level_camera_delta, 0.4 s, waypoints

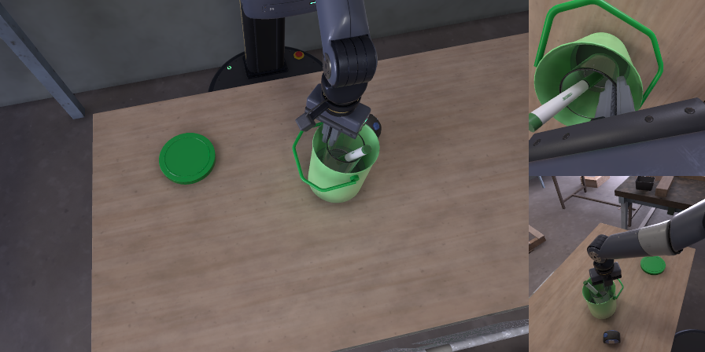R 117 648 405, 0 100 0, -83 -1 56, 4. Camera 807, -3 90 44, 100 3 0

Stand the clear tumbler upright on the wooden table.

R500387499500500500501
